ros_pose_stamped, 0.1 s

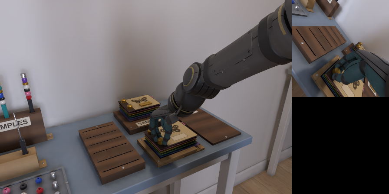R 493 -34 58, -1 0 -100, 99 11 -1, 10, tips 12 28 104, 20 51 105, 5 49 105. Base. Camera 99 268 399, 77 -50 -40, -55 -84 -2
pose: {position: {x: 0.4933, y: -0.0336, z: 0.0583}, orientation: {x: -0.668, y: -0.744, z: 0.003, w: 0.002}}
gripper: {position: 0.0100}
thumb: {thumb_x: 0.0122, thumb_y: 0.0277, thumb_z: 0.1044}
index: {index_x: 0.0196, index_y: 0.0514, index_z: 0.1049}
middle: {middle_x: 0.0049, middle_y: 0.0491, middle_z: 0.1054}
base: {forward: 0.0000, left: 0.0000, turn_left: 0.000}

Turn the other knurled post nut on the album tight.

pose: {position: {x: 0.4940, y: -0.0321, z: 0.0591}, orientation: {x: -0.782, y: -0.624, z: 0.003, w: 0.003}}
gripper: {position: 0.0000}
thumb: {thumb_x: 0.0137, thumb_y: 0.0381, thumb_z: 0.1014}
index: {index_x: 0.0188, index_y: 0.0465, index_z: 0.1033}
middle: {middle_x: 0.0048, middle_y: 0.0441, middle_z: 0.1033}
